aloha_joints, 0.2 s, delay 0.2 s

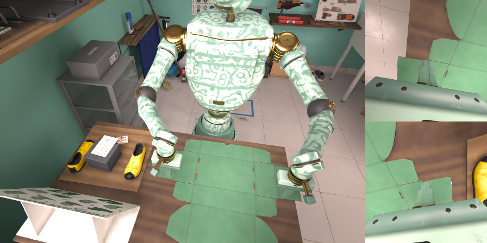R joints 64 19 -56 68 92 -118 77, 572 -164 75, 0 1 -100, 0 -100 -1, 0. L joints 64 34 -54 69 96 -113 63, 575 294 82, 1 0 -100, 0 -100 0, 0. Torso joints 327. Base. Camera 1017 1 838, -70 -16 -70, -21 98 -1
[1.113, 0.592, -0.947, 1.205, 1.681, -1.980, 1.093, 0.00, 1.113, 0.331, -0.969, 1.183, 1.609, -2.052, 1.337, 0.00, 0.327, 0.000, 0.000, 0.000]

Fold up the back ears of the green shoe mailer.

[1.055, 0.534, -0.939, 1.058, 1.545, -1.813, 0.945, 0.00, 1.085, 0.213, -0.977, 0.909, 1.419, -1.822, 1.094, 0.00, 0.327, 0.000, 0.000, 0.000]
